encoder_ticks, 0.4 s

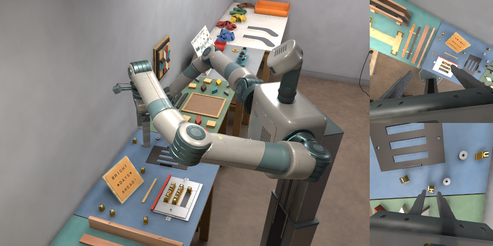R joints 13 89 -60 82 -83 43 125, 320 -745 56, -1 0 -100, 70 -71 0, 36. L joints 107 1 -80 78 105 -103 80, 569 -103 544, 0 0 -100, 0 -100 0, 128. Torso joints 935. Base. Camera 729 989 1359, -23 -79 -57, -96 26 3
2197,3063,1363,2982,1105,2542,3468,36,3262,2063,1141,2941,3238,872,2963,128,935,0,0,2048

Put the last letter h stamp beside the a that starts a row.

2194,3023,1362,2945,1089,2535,3463,36,3262,2063,1141,2941,3238,872,2964,128,935,0,0,2048
